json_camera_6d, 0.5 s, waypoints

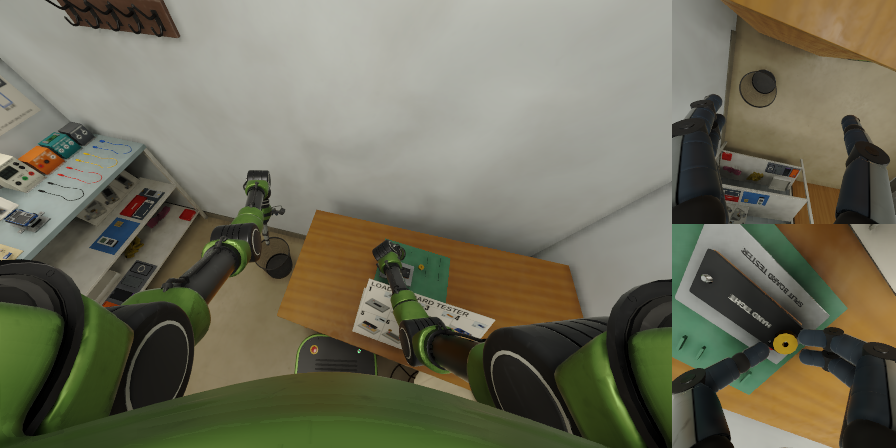R 247 193 1051, 0 52 86, -89 39 -24, 28, tips 0 -23 130, 12 22 130, -12 22 130. L -287 13 993, 0 52 86, -3 85 -52, 126, tips 0 75 145, 12 -74 147, -12 -74 147. Base. Camera 1049, 0 -52 -86
{"right": {"position": [0.247, 0.193, 1.051], "rotation": [0.455, 0.764, -0.457, -0.891, 0.388, -0.238], "gripper": 0.028, "thumb": [0.000, -0.023, 0.130], "index": [0.012, 0.022, 0.130], "middle": [-0.012, 0.022, 0.130]}, "left": {"position": [-0.287, 0.013, 0.993], "rotation": [1.000, 0.027, -0.017, -0.031, 0.855, -0.518], "gripper": 0.126, "thumb": [0.000, 0.075, 0.145], "index": [0.012, -0.074, 0.147], "middle": [-0.012, -0.074, 0.147]}, "base": [0.000, 0.000, 0.000]}

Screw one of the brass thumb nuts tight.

{"right": {"position": [0.246, 0.196, 1.056], "rotation": [0.454, 0.765, -0.456, -0.891, 0.387, -0.238], "gripper": 0.015, "thumb": [0.000, -0.016, 0.129], "index": [0.012, 0.015, 0.130], "middle": [-0.012, 0.015, 0.130]}, "left": {"position": [-0.287, 0.013, 0.993], "rotation": [1.000, 0.027, -0.016, -0.032, 0.855, -0.518], "gripper": 0.126, "thumb": [0.000, 0.075, 0.145], "index": [0.012, -0.074, 0.147], "middle": [-0.012, -0.074, 0.147]}, "base": [0.000, 0.000, 0.000]}
